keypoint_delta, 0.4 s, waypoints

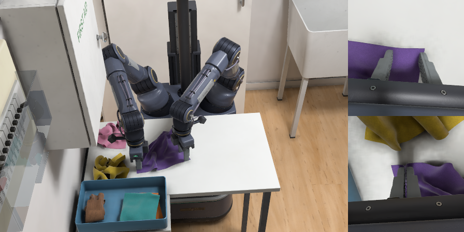R -200 1270 1152, 1 100 -4, -6 4 100, 2. L -25 1275 1211, 0 100 0, 39 0 -92, 42. Base. Camera 2169, -3 66 75, 100 5 0

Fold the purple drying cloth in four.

R500500500500500504501500495 L500501500498499506503499494 B500500500
